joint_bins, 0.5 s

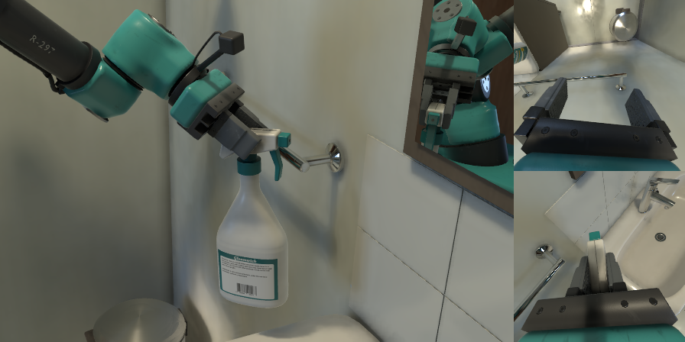R joints -21 27 112 -98 51 -62, 691 -142 1147, 73 -37 -57, -47 -88 -3, 24. L joints -18 19 75 -19 92 18, 579 267 1297, 0 0 -100, 0 100 0, 94. Camera 570 -928 1450, 15 90 -40, 99 -15 3

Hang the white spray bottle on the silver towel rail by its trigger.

108 125 150 78 98 143 2 129 127 129 128 128 127 255
